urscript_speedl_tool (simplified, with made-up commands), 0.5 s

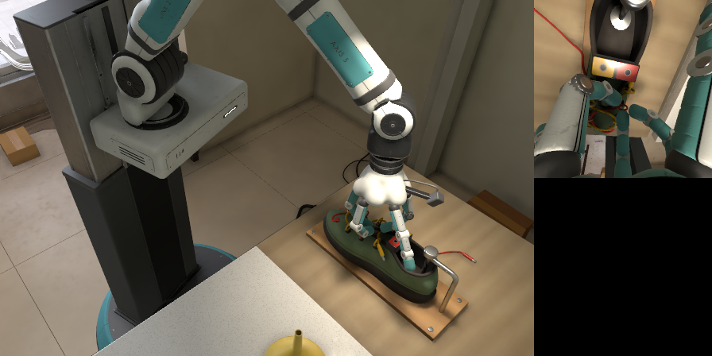R 216 708 597, 0 98 -17, -100 0 -1, 16, tips 0 -16 133, 112 -37 129, 9 13 132, -10 13 132, -113 -37 129. Base. Camera 825, 0 69 73, 100 0 0

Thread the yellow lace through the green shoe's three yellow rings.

speedl(in_tool([-0.002, -0.001, -0.024, 0.00, 0.00, 0.00]), a=5)
rq_move(229)
set_thumb([0.000, 0.000, 0.000])
set_index([0.000, 0.000, 0.000])
set_middle([0.000, 0.000, 0.000])
set_ring([0.000, 0.000, 0.000])
set_little([0.000, 0.000, 0.000])
set_base([0.000, 0.000, 0.000])
